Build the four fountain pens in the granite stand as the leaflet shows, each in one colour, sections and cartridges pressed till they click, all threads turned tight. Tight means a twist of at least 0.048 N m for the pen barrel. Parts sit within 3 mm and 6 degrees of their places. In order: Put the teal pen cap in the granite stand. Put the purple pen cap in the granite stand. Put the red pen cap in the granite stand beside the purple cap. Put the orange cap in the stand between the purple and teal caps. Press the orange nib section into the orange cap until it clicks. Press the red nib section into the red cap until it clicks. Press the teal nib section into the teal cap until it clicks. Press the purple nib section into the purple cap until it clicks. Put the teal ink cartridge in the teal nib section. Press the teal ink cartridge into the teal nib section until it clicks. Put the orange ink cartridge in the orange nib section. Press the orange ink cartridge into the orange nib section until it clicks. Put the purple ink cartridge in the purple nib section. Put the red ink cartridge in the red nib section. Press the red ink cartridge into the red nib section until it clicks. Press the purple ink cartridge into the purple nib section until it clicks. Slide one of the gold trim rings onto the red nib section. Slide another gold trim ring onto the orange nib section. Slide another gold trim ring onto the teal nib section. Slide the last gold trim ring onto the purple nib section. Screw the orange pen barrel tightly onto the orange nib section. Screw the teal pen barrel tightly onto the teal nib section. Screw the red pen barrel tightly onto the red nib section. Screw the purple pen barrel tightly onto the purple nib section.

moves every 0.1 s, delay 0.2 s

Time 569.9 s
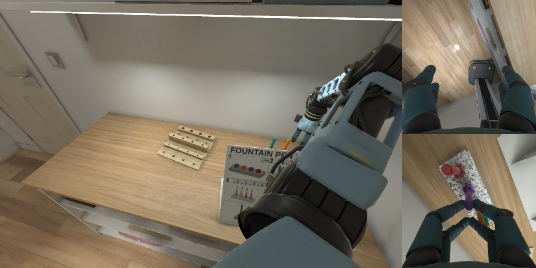C542 R613626375500600499429500430007t518489630i519512631m481505630r481495630e583531318 L381576270500600500570500571112t519566631i519434631m481434631r481566631e391534195 E454541

R502500500501514500500
R501500499501510500500
R500499498500497500500
hold
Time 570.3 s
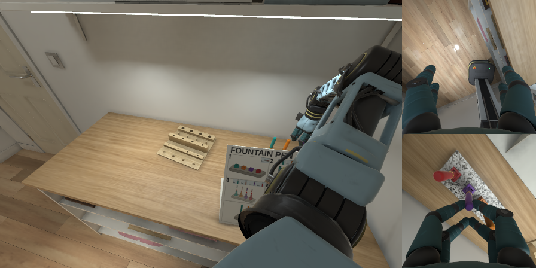C542 R614626376500600500415500447007t518489630i519512631m481505630r481495630e582531318 L381576270500600500570500571112t519566631i519434631m481434631r481566631e391534195 E454541

hold
Ri500461472
hold
R500499499501503500500
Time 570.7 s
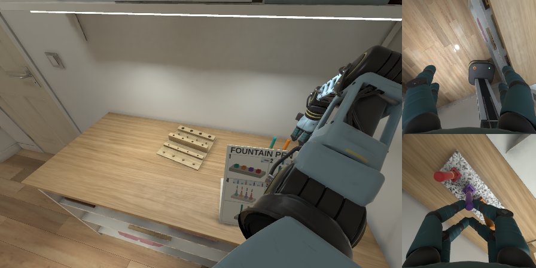C542 R613626376500600499417499444007t518489630i519512631m481505630r481495630e582531318 L381576269500600500570500571112t519566631i519434631m481434631r481566631e391534195 E454541

R501500500501510500500
R502500501501517500500
R503500501501521500500
R503500501501522500500
